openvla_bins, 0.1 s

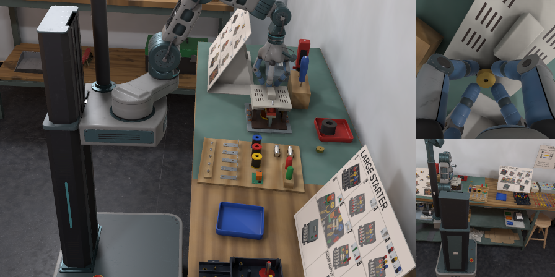R 228 -213 1948, -7 83 56, -99 -14 9, 32, tips 0 -26 157, 25 0 157, 0 25 158, -25 0 158. Base. Camera 1017, 6 -83 -55

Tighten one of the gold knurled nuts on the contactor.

128 128 128 128 128 128 51 128 128 128 128 128 128 128 128 128 128 128 128 128 128 128
